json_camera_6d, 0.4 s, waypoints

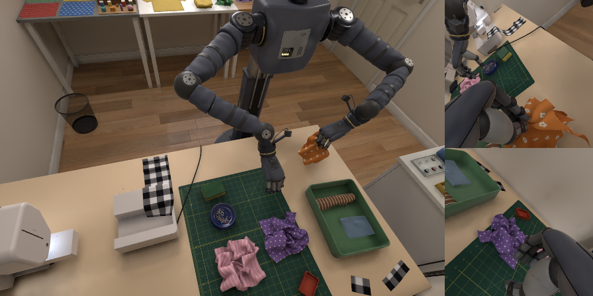R 197 140 875, -6 65 76, 42 70 -57, 34, tips 15 22 125, 21 71 125, 4 72 125, -12 72 122, -27 74 109. L 440 -28 982, -8 58 81, 96 -17 21, 0, tips 14 -40 124, 22 -51 126, 4 -51 125, -13 -47 122, -28 -49 109. Base. Camera 1677, 8 -58 -81
{"right": {"position": [0.197, 0.140, 0.875], "rotation": [0.904, -0.291, 0.314, 0.425, 0.703, -0.570], "gripper": 0.034, "thumb": [0.015, 0.022, 0.125], "index": [0.021, 0.071, 0.125], "middle": [0.004, 0.072, 0.125], "ring": [-0.012, 0.072, 0.122], "little": [-0.027, 0.074, 0.109]}, "left": {"position": [0.440, -0.028, 0.982], "rotation": [-0.259, -0.796, 0.547, 0.963, -0.168, 0.211], "gripper": 0.000, "thumb": [0.014, -0.040, 0.124], "index": [0.022, -0.051, 0.126], "middle": [0.004, -0.051, 0.125], "ring": [-0.013, -0.047, 0.122], "little": [-0.028, -0.049, 0.109]}, "base": [0.000, 0.000, 0.000]}

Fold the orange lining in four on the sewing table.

{"right": {"position": [0.197, 0.139, 0.874], "rotation": [0.904, -0.291, 0.314, 0.425, 0.703, -0.570], "gripper": 0.035, "thumb": [0.015, 0.022, 0.125], "index": [0.021, 0.072, 0.126], "middle": [0.004, 0.071, 0.125], "ring": [-0.012, 0.072, 0.121], "little": [-0.028, 0.074, 0.109]}, "left": {"position": [0.440, -0.028, 0.981], "rotation": [-0.259, -0.796, 0.547, 0.963, -0.168, 0.211], "gripper": 0.000, "thumb": [0.018, -0.068, 0.111], "index": [0.020, -0.035, 0.119], "middle": [0.005, -0.043, 0.121], "ring": [-0.013, -0.047, 0.122], "little": [-0.028, -0.050, 0.109]}, "base": [0.000, 0.000, 0.001]}
